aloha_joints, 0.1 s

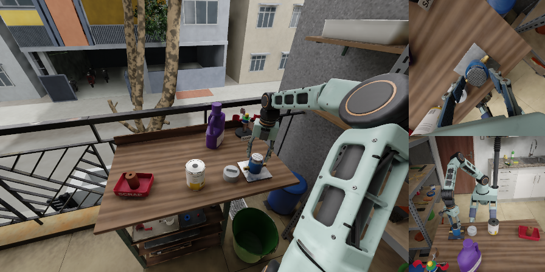R joints 49 42 47 89 -32 64 -149, 545 -159 111, 0 0 -100, -42 -91 0, 68. Torso joints 232. Base. Camera 7 130 641, 80 -5 -60, -6 -100 0
[0.848, 0.726, 0.821, 1.553, -0.567, 1.117, -2.603, 0.49, 0.232, 0.000, 0.000, 0.000]

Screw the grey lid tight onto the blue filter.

[0.850, 0.702, 0.832, 1.549, -0.548, 1.140, -2.599, 0.49, 0.232, 0.000, 0.000, 0.000]
